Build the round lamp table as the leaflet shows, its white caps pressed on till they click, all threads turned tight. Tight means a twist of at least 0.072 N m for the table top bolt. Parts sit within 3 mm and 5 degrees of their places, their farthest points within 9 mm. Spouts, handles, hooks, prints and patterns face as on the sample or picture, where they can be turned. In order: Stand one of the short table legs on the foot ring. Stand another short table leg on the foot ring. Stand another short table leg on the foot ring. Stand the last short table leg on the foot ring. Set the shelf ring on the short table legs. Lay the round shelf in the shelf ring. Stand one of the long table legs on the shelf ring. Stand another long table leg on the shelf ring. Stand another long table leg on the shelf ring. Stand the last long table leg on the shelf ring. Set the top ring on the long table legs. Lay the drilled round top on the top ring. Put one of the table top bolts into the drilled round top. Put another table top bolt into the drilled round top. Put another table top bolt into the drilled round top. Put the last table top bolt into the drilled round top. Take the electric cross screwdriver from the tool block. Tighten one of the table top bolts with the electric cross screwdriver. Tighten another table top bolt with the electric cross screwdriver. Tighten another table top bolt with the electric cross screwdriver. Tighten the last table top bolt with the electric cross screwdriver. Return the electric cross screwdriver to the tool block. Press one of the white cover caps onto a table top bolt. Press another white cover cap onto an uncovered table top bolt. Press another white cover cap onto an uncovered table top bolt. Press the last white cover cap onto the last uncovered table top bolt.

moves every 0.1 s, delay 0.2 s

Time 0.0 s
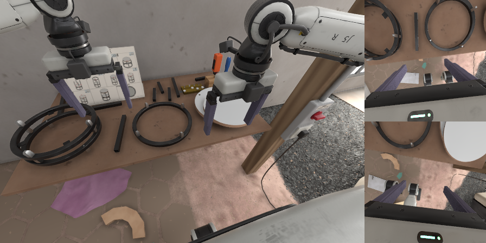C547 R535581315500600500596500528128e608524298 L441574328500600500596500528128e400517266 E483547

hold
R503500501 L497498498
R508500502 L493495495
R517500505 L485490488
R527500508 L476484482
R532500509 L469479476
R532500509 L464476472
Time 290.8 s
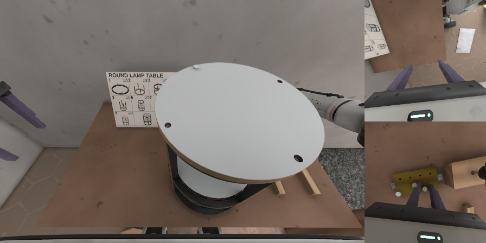C550 R599652360505599513595500467021e603553284 L395581297500600499495499400090e363534233 E500550

R500499500
R500497500
R500493500
R499485499
R498476498e511482495
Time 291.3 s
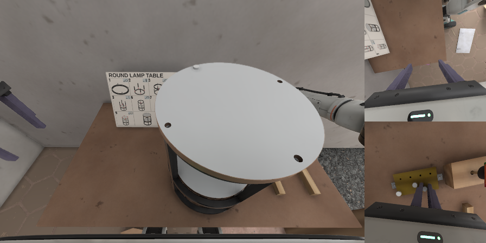C550 R599651360505599513595500467015e604552284 L395581297500600499495499400090e363534233 E500550

R496465495e515474493
R493457492
R490451489
R488448487499500501500
R488447486
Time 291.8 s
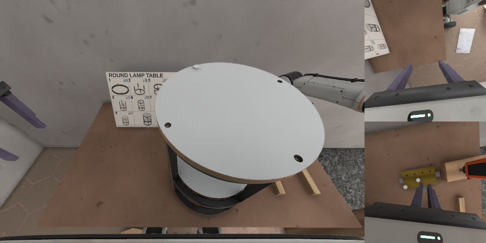C550 R596631357505599514595500467015e612540279 L395581297500600499495499400090e363534233 E500550

R487447486e510473489
R486446485
R485446485
R485447485
R485447485
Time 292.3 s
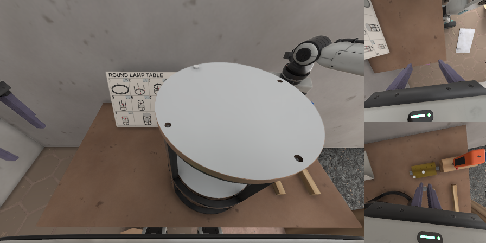C550 R589601349504599514595500467015e618527273 L395581297500600499495499400090e363534233 E500550

R485447485e500478494
R485448484
R484448484
R483448484
R483449483
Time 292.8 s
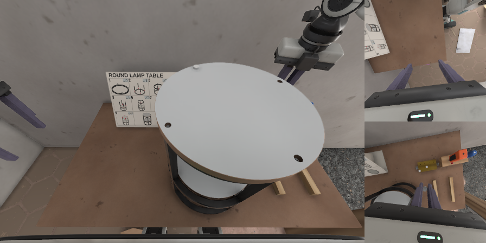C550 R581573341504599513595500467015e618516269 L395581297500600499495499400090e363534233 E500550

R482450481e491477499
R479453479e490476498
R476458477e490478498
R476471476
R478484478
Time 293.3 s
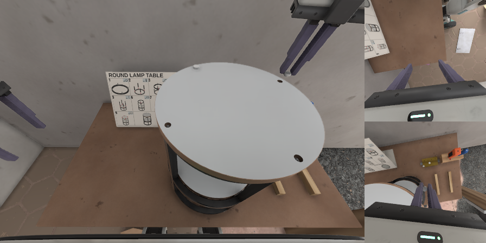C550 R570546330504599513595500467015e614504268 L395581297500600499495499400090e363534233 E500550

R483496484500500500500 L500500500
R490504490
R495506495
R499505499
R500503500
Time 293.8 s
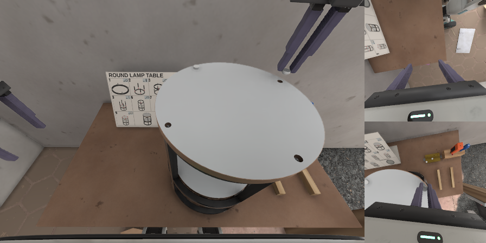C550 R562543322505599513594500467015e613502268 L395581297500600499495499400090e363534233 E500550

hold
hold
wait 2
R499502500
R499505499
R499507498
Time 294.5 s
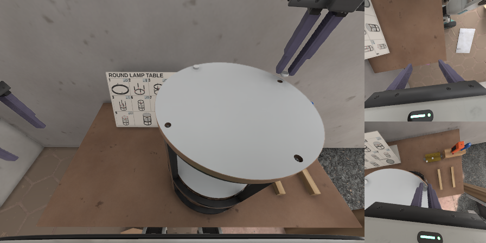C550 R562545322504599513595500467015e613502268 L395581297500600499495499400090e363534233 E500550

R499507498
R499507499
R500507499
R500508500
R500510500
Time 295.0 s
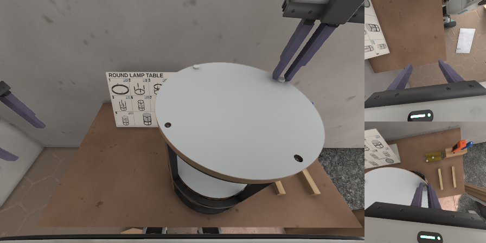C550 R561548321505599513595500467015e614504268 L395581297500600499495499400090e363534233 E500550

R500512500
R500513500
R500513500
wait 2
R500507500
R500502500499500500514
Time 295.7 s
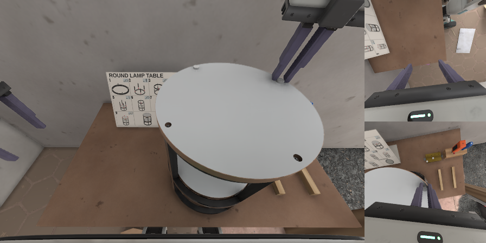C550 R561548322504599515594501467015e615504268 L395581297500600500495500400090e363534233 E500550

R500501500499500500500
hold
hold
hold
hold
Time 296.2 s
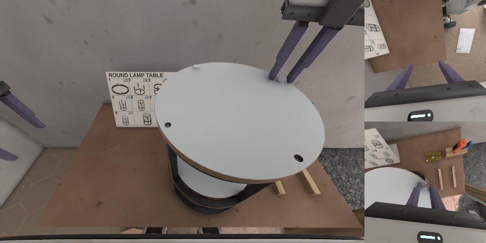C550 R561548321504599513594500467029e614504268 L395581297500600499495499400090e363534233 E500550

R500499500
R500496500
R500492500
R502486502
R505483505499499500500
R512488512498497500500e496495501
R519498520497495500500e497499503
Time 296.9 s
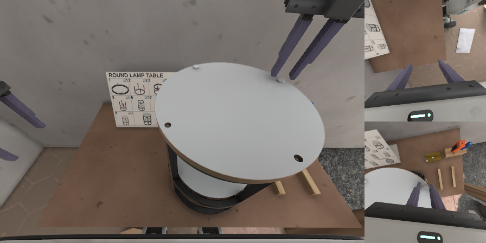C550 R562544322504599513595500467029e613502268 L395581297500600499495499400090e363534233 E500550

R523514527497494500500
R524530530497493500500
R521542530499493500500
R517548527500493500500
R513551525501494500500
